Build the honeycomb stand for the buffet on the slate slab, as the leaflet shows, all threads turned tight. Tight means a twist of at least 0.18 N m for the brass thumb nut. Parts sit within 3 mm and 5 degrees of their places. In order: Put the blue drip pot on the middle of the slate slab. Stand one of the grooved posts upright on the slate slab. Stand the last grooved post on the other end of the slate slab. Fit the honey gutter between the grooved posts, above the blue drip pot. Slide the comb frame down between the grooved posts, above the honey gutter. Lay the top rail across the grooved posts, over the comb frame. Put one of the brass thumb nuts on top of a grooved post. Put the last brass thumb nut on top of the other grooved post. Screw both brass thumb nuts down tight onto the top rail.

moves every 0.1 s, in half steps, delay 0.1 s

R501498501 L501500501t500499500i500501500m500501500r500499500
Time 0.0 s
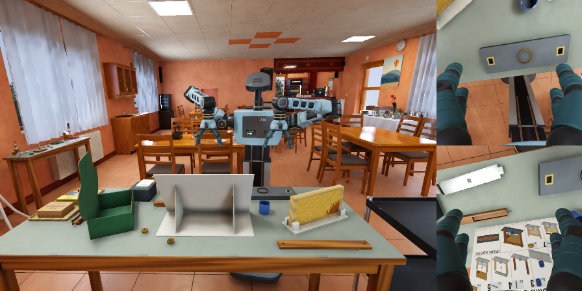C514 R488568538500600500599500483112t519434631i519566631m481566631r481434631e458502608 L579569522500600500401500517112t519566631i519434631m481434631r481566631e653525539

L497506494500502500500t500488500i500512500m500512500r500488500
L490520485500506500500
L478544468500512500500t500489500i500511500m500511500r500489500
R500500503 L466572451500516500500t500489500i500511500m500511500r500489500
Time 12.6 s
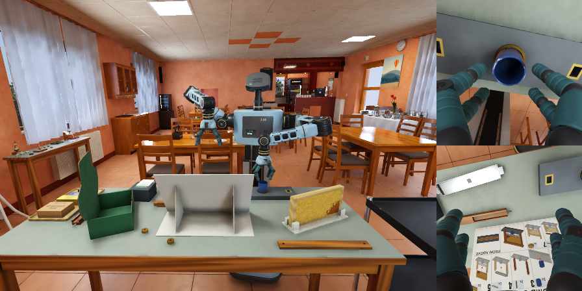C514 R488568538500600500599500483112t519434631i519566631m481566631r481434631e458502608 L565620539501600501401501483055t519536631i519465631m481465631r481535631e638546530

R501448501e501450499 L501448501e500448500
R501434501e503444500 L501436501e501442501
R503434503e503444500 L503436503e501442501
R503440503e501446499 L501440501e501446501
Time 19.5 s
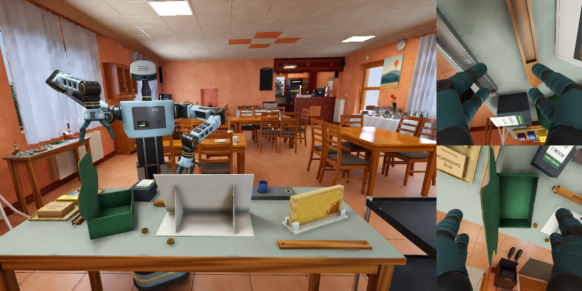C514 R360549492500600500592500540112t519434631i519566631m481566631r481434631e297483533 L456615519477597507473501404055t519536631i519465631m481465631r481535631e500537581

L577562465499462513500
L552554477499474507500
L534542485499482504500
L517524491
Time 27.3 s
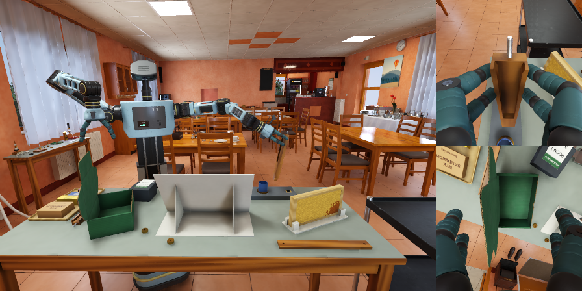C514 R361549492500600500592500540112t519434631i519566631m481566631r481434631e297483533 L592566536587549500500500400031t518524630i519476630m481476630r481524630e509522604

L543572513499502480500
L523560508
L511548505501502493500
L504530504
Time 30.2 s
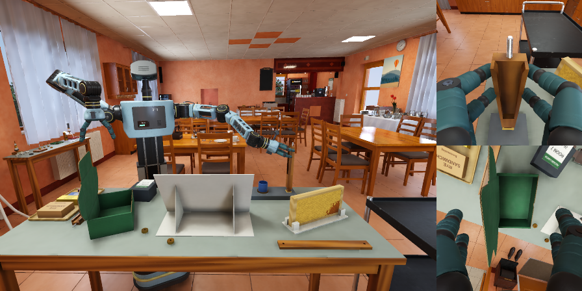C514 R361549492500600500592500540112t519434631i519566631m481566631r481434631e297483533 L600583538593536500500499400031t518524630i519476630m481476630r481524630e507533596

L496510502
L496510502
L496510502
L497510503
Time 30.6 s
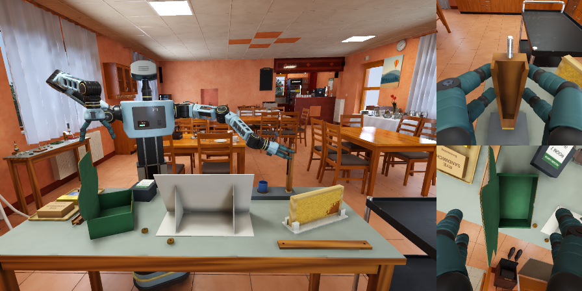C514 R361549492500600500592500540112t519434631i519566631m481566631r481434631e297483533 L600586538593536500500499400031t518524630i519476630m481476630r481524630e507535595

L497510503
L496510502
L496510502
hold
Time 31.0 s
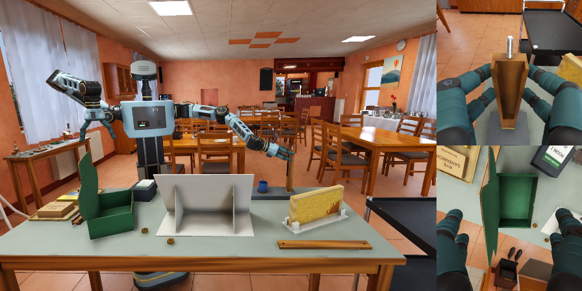C514 R361549492500600500592500540112t519434631i519566631m481566631r481434631e297483533 L600588538593536500500499400031t518524630i519476630m481476630r481524630e506536594

L497502503
hold
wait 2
L499498501
hold
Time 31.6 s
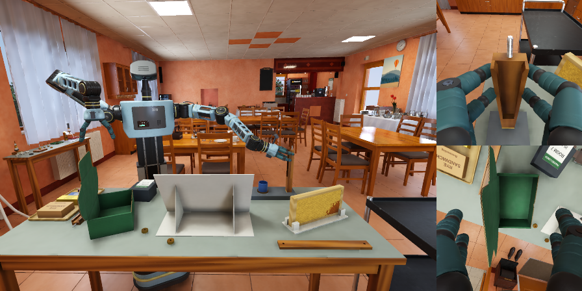C514 R360549492500600500592500540112t519434631i519566631m481566631r481434631e297483533 L600588538594535500500499400031t518524630i519476630m481476630r481524630e506536593

hold
hold
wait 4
R499484501t500507500i500493500m500493500r500507500 L499500501t500485496i500526490m500526489r500474489
R499466501t500512500i500488500m500488500r500512500 L499502501t500496499i500508498m500508498r500492498
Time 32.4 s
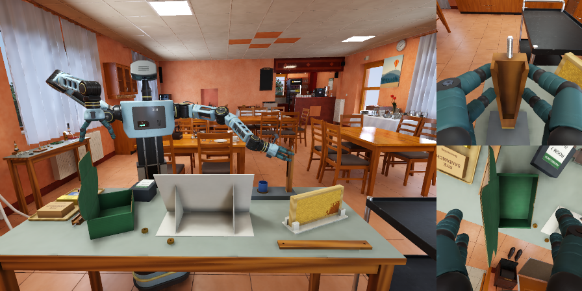C514 R361549492500600500592500540112t519434631i519566631m481566631r481434631e297483533 L600588538593536500500499400031t518524630i519476630m481476630r481524630e506536594

R497442503t500511500 Lt500501500i500499500m500499500r500501500
R497424503t500511499i500489499m500489499r500511499 L497498503t500503500i500497500m500497500r500503500
R500412503t500511500i500489500m500489500r500511500e507488510 L497484503t500505500i500495500m500495500r500505500
R500410503t500511500i500489500m500489500r500511500e506496500 L500464503t500508500i500492500m500492500r500508500
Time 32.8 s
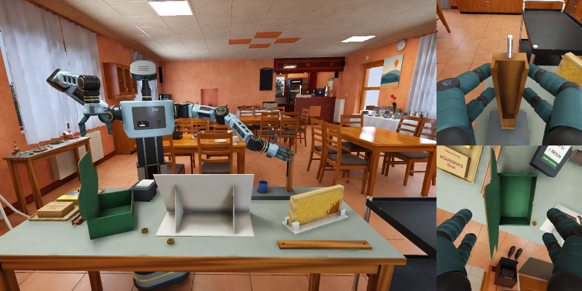C514 R360541492500600500592500540090t519447631i519554631m481554631r481446631e297481535 L600588538593535500500499400036t518526630i519474631m481474630r481526630e506536593

R500426503t500512500i500488500m500488500r500512500e506500494 L497434503
R496444502t500512500i500489500m500489500r500511500 L493408502499500501500t500504501m500496501
R494468503t500511500i500489500m500489500r500511500 L476388505497502506500
R494484503t500505500i500495500m500495500r500505500 L454382508496506513500r500501501
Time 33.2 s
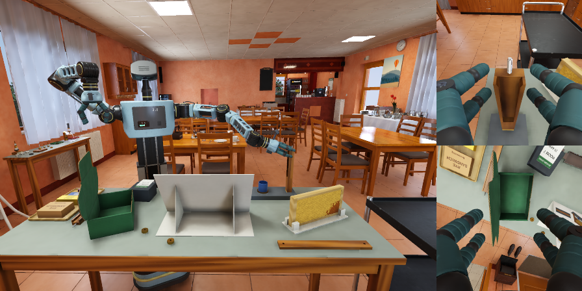C514 R361528492500600500592500540059t519464631i519539631m481539631r481461631e298481536 L600578538593536499500499400051t518534631i519467630m481467631r481533630e508529599

R497494503t500503500i500495500m500495500r500505500 L420392515492512523500
Rt500502500 L390406520490518531500i500500501
Rt500507499i500490499m500490499r500510499 L366418522488522539500
Rt500503499i500496499m500496499r500504499 L355424522488524541500
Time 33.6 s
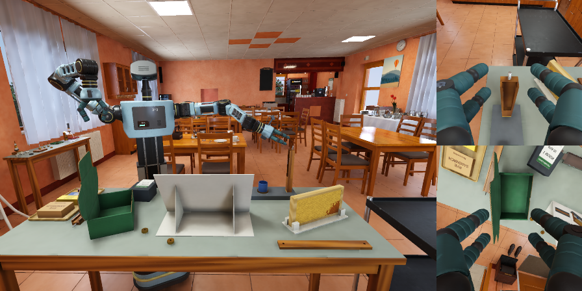C514 R361526492500600500592500540049t519468631i519533631m481533631r481467631e298480536 L587561540587548491493494400051t518534631i519466631m481467631r481534631e510523618

Rt500499500i500499500m500499500r500501500 L349426522490524546500
L348428524490524546500
L348430524491524547500
L348432524493524548500
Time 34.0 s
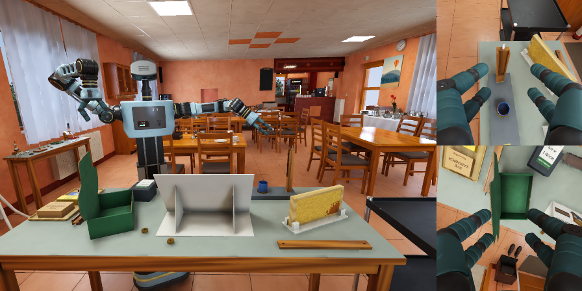C514 R361526492500600500592500540044t519470631i519530631m481530631r481470631e298480536 L566551543574564478484486402051t518534631i519466631m481467631r481534631e509524629

Ri500501500m500501500r500499500 L348432524494524547500
L349432522496524548500
L349432522496524548500
L355434522497524547500
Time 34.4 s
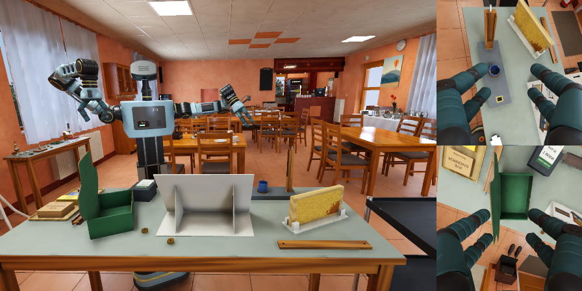C514 R361526492500600500592500540046t519469631i519531631m481531631r481469631e298480536 L541540546552579467476476406051t518534631i519466631m481467631r481534631e507525636

L368440521498522542500
L387450517500518538500
L413462514501514528500
L437472509501510523500
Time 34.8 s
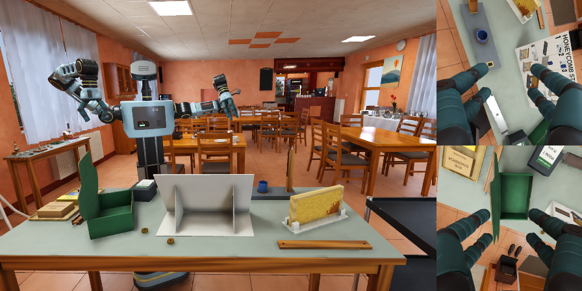C514 R361526492500600500592500540046t519469631i519531631m481531631r481469631e298480536 L519531549528587460471468410051t518534631i519466631m481467631r481534631e507523636

L462482505
hold
hold
hold
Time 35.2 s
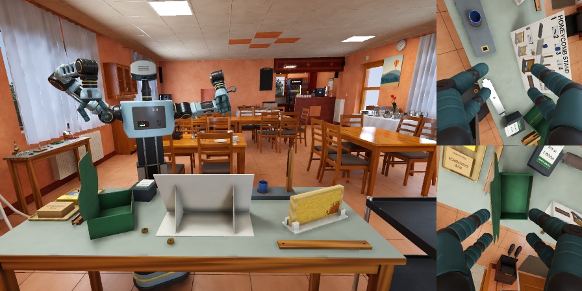C514 R361526492500600500592500540046t519469631i519531631m481531631r481469631e298480536 L510527550518590459470465411051t518534631i519466631m481467631r481534631e507521635

hold
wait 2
R494498503 L499500501
hold
hold
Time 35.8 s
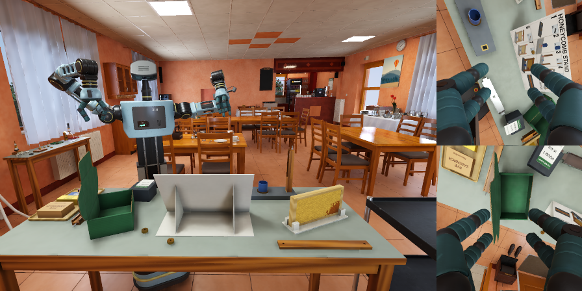C514 R360526492500600500592500540046t519469631i519531631m481531631r481469631e298480536 L510527550517590459470465411051t518534631i519466631m481467631r481534631e507521635

L497500503
hold
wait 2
B501500496
B505499485
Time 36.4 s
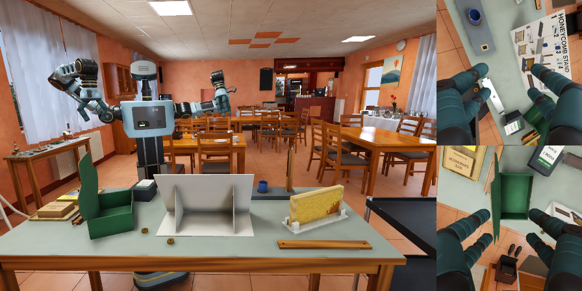C514 R360526492500600500592500540046t519469631i519531631m481531631r481469631e298481536 L510527550517590459470465411051t518534631i519466631m481467631r481534631e507522635

R499500501 B510498469
B515498454
B519497442
B521496434
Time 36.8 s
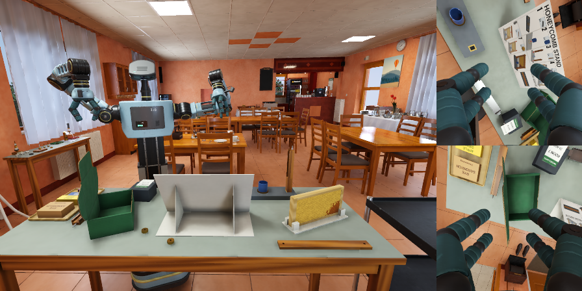C514 R349526491500600500595500530046t519469631i519531631m481531631r481469631e293480539 L505527532513590457461465415051t518534631i519466631m481467631r481534631e510522620

B522496431
B521496433
B519497438
B516497447
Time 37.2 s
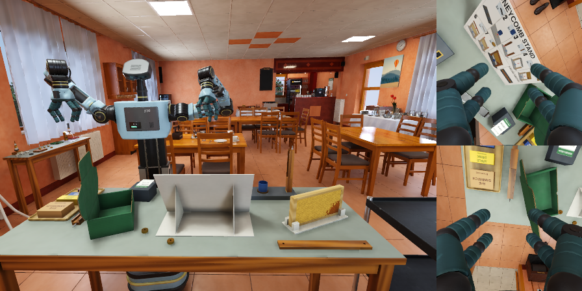C514 R327526489500600500599500510046t519469631i519531631m481531631r481469631e283481549 L488528498504590456444465425051t518534631i519466631m481467631r481534631e512522584

B513498460
B508499476
hold
hold
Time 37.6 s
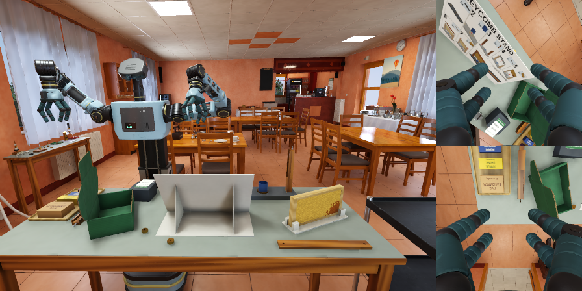C514 R316527491500600500600500500046t519469631i519531631m481531631r481469631e277481557 L477527483499590456437466431051t518534631i519466631m481467631r481534631e509522563

hold
hold
hold
hold
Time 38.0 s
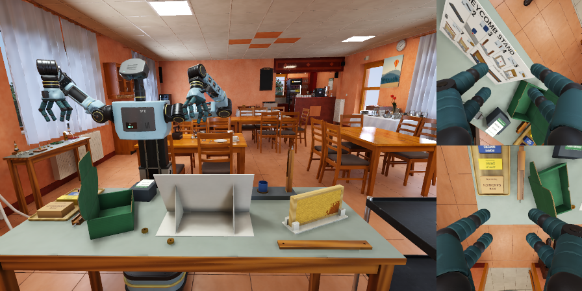C514 R317526492500600500600500500046t519469631i519531631m481531631r481469631e277481557 L478527484499590456437465431051t518534631i519466631m481467631r481534631e509522563

hold
hold
hold
hold
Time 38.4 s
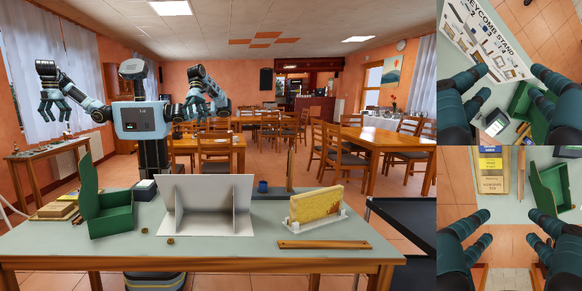C514 R317526491500600500600500500046t519469631i519531631m481531631r481469631e277480556 L477527483499590456437465431051t518534631i519466631m481467631r481534631e509522562

R499498501500498497500
R496496499497494492500e493504507
R493492499491486483500e485510519
R490486499485478475500e474516530
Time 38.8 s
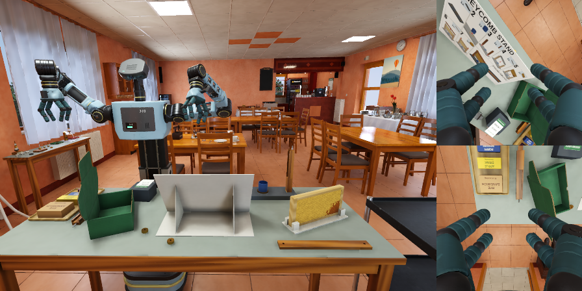C514 R317526491503600499600497502046t519469631i519531631m481531631r481469631e277481557 L478527483499590456437465431051t518534631i519466631m481467631r481534631e509522562

R487480499479468467500e466526539
R489472497471460458500e460536545
R490466493460452452500e455548551
R493456490448444448500e449560554
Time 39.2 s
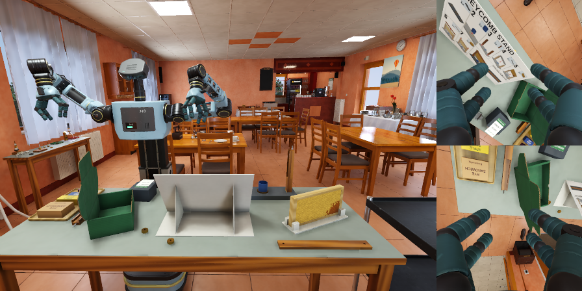C514 R316523490523597489596479521046t519469631i519531631m481531631r481469631e272485563 L477527484499590456437465431051t518534631i519466631m481467631r481534631e509522563

R494448486432440444500e446574551
R497440483419436443500e445590544
R495434482405434443500e446608531
R491440478397436449500e451622514
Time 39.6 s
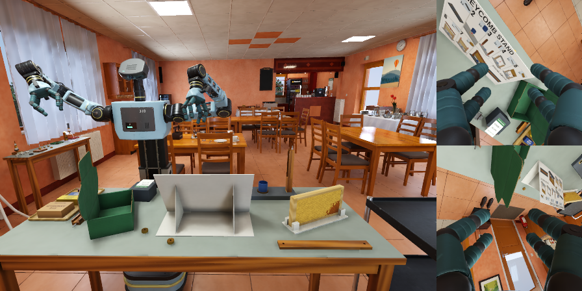C514 R315514487559575470572468562046t519469631i519531631m481531631r481469631e263496571 L477527484499590456437465431051t518534631i519466631m481467631r481534631e509522562

R484462474397440455500e459632491
R484500468407444467500e469632463
R496544463423444482500e483628437
R523582461438440496500e498610412 Le499498499
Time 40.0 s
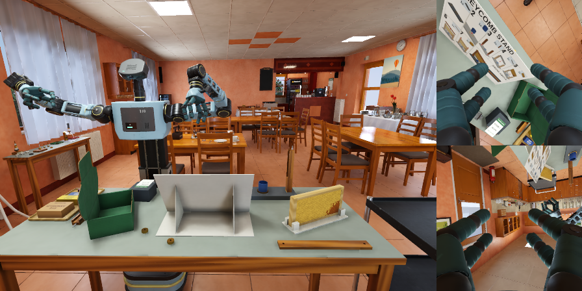C514 R313508482585538464540498592046t519469631i519531631m481531631r481469631e256517572 L477527484499590456437465431051t518534631i519466631m481467631r481534631e509522562

R554606463447434510500e511588395
R587612472451426520500e527562382
R613612480453418530500e539532372
R624606491453412538500e550500368
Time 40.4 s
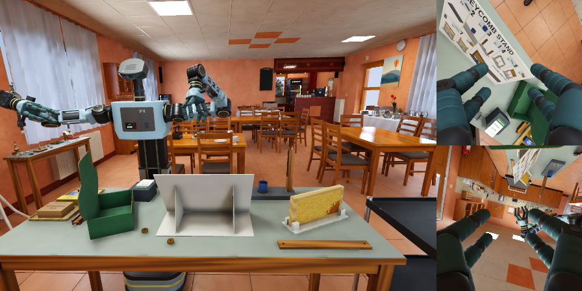C514 R322524476594533488503528596046t519469631i519531631m481531631r481469631e257533556 L477527484499590456437465431051t518534631i519466631m481467631r481534631e509522562

R622598500453410544500e560478372
R608590508455408548500e566454381
R584582513456410552500e572436395 Le499496499
R555572511459414555500e575422412
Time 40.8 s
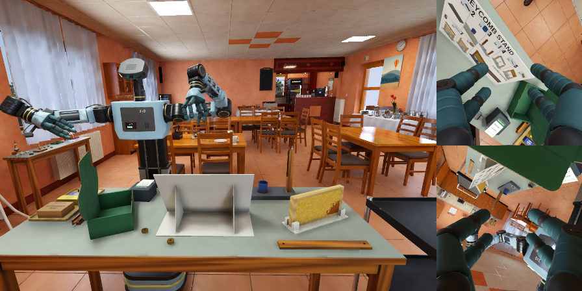C514 R341541476580555522448545573046t519469631i519531631m481531631r481469631e266532535 L477527483499590456437465431051t518534631i519466631m481467631r481534631e509522562

R526558508463420556500e575412430
R500544503468428557500e572408447
R479528496475436556500e570410461
R464514491477446553500e563412477
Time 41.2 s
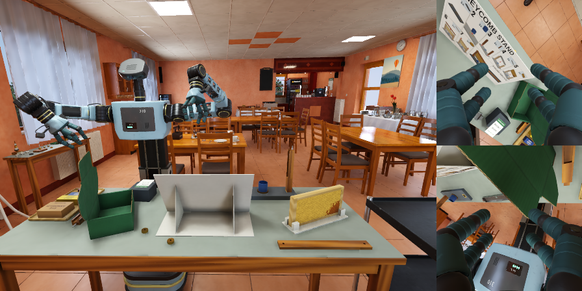C514 R345552477544581537411534531046t519469631i519531631m481531631r481469631e278519522 L478527484499590456437465431051t518534631i519466631m481467631r481534631e509522562

R456500488482456549500e558420486
R454490490487464543500e549432494
R457486490491474536500e541448497
R466486492494482527500e532462498
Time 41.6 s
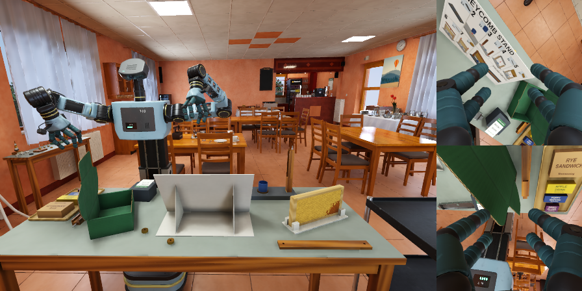C514 R338552475511592536401510505046t519469631i519531631m481531631r481469631e287505519 L478527484499590456437465431051t518534631i519466631m481467631r481534631e509522562

R476490496495488517500e523472499
R487494499e513486498
R493498502499496504500
hold
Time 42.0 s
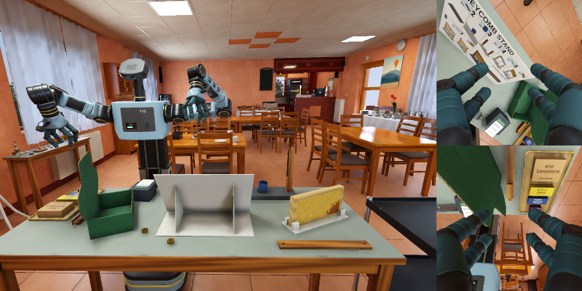C514 R334551474500594534400501498046t519469631i519531631m481531631r481469631e291500519 L478527484499590456437465431051t518534631i519466631m481467631r481534631e509522562

hold
hold
R499516499
R497536492
R495572485
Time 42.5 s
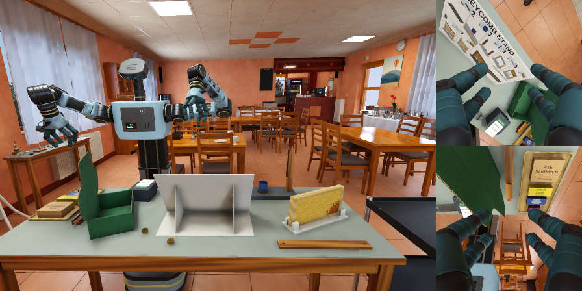C514 R334551474499594534400500497046t519469631i519531631m481531631r481469631e291500519 L478527484499590456437465431051t518534631i519466631m481467631r481534631e509522562

R494602480
R495628482497502500500
R495644487
R497652494e506560476
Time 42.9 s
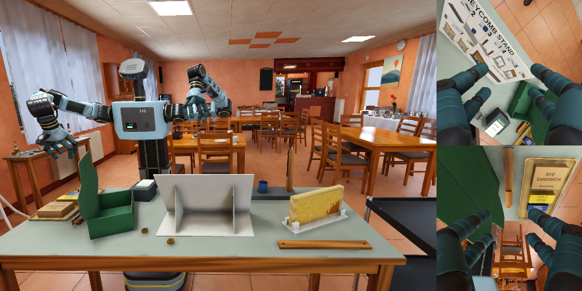C514 R333566471499594535400500498046t519469631i519531631m481531631r481469631e292506516 L478527484499590456437465431051t518534631i519466631m481467631r481534631e509522562

R497654500e511560477
R497656503e518562475
R499656504
R499654504
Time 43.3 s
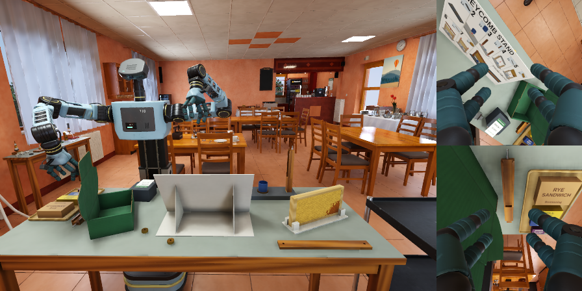C514 R333591470499594534400500498046t519469631i519531631m481531631r481469631e293516512 L477527484499590456437465431051t518534631i519466631m481467631r481534631e509522562

R499648504
R497632503
R499614504
R497586503
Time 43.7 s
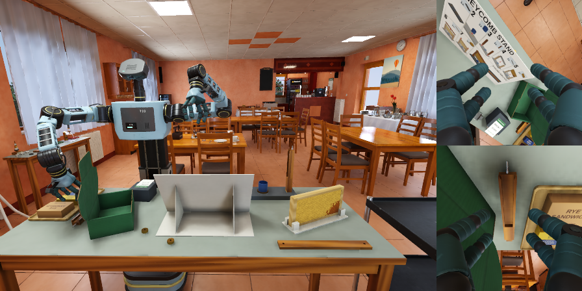C514 R333616470499594535400500498046t519469631i519531631m481531631r481469631e297528509 L478527484499590456437465431051t518534631i519466631m481467631r481534631e509522562

R500560503
R499534501
hold
hold
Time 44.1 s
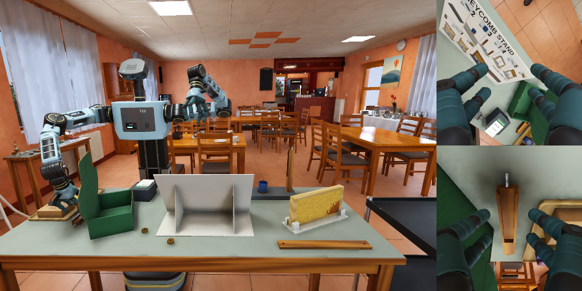C514 R333628470499594534400500498046t519469631i519531631m481531631r481469631e300536508 L478527484499590456437465431051t518534631i519466631m481467631r481534631e509522562

hold
hold
R500508514
R501520525501498499500
R502534530
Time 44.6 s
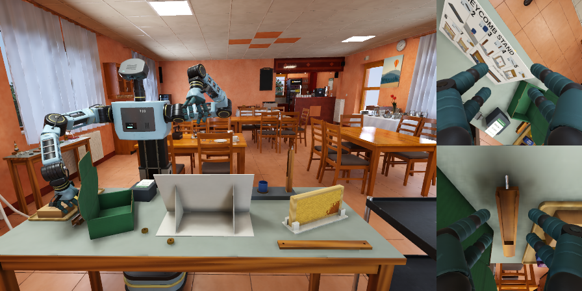C514 R333629471499594534400500498046t519469631i519531631m481531631r481469631e300536508 L478527484499590456437465431051t518534631i519466631m481467631r481534631e509522562

R502546524
R502554516500500500500
R500556508
R499550504
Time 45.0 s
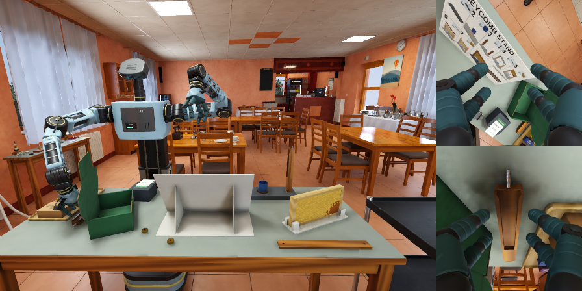C514 R334635474499594534400500498046t519469631i519531631m481531631r481469631e300540508 L477527484499590456437465431051t518534631i519466631m481467631r481534631e509522562

R497542503t500506500i500494500m500494500r500506500
R499526501t500502499i500496499m500496499r500504499
Rt500511497i500483496m500483496r500517496
Rt500505500i500495500m500495500r500505500
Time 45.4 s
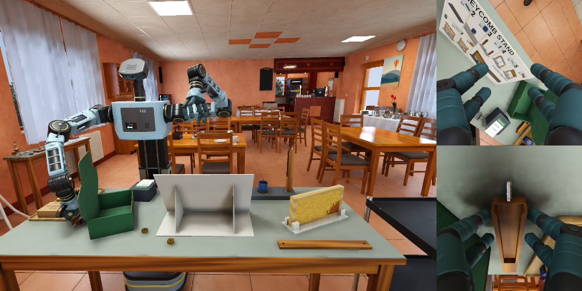C514 R334643474499594534400500498039t519472631i519528631m481528631r481472631e303545508 L478527484499590456437465431051t518534631i519466631m481467631r481534631e509522562

Rt500500501i500501501m500501501r500499501
Rt500507499i500487497m500487497r500514497
Rt500517494i500471489m500471489r500528489
Rt500524490i500463481m500462481r500537481
Ri500464482m500464482
